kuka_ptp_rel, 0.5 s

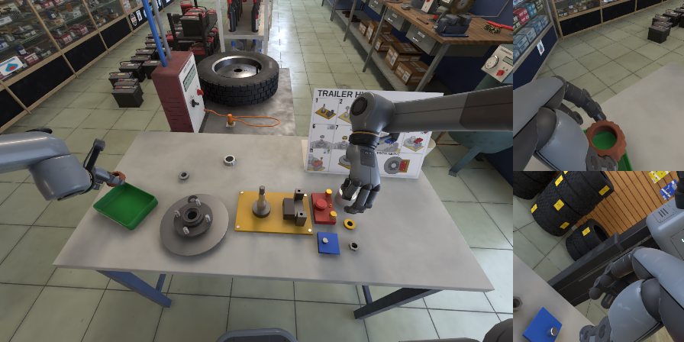R joints 99 70 -126 88 -35 95 15, 413 -247 1031, -18 23 -96, -98 8 20, 32, tips 17 23 124, 26 71 125, 6 70 125, -13 40 67. L joints 99 99 -122 114 -134 47 -43, 537 405 995, 43 -25 -87, -39 -92 7, 25, tips 16 -20 123, 26 -78 125, 6 -45 63, -14 -43 57. Torso joints 728. Head -2 49. Camera 127 -2 1480, 66 -3 -75, -4 -100 0

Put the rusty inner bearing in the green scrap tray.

R: PTP_REL {A1 0.16, A2 0.27, A3 0.00, A4 0.55, A5 -0.12, A6 -0.25, A7 0.25}
R: GRIP(31.6)
L: PTP_REL {A1 -5.84, A2 -7.78, A3 -2.51, A4 -4.47, A5 -8.28, A6 -3.34, A7 12.85}
L: GRIP(9.6)
